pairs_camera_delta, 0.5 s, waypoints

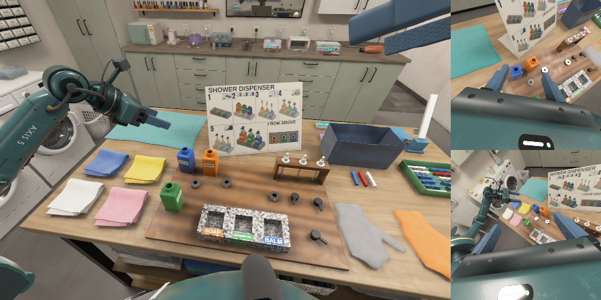R 159 -112 185, -63 -4 78, 76 -23 60, 110. L -187 -88 526, 55 18 82, 65 52 -55, 69. Base. Camera 579, 0 -75 -66

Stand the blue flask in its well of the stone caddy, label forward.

R: position x=+0 y=+0 z=+0 rotation rx=+0.0 ry=-0.1 rz=+0.0 | L: position x=+34 y=+57 z=+142 rotation rx=-17.5 ry=-29.5 rz=-12.7
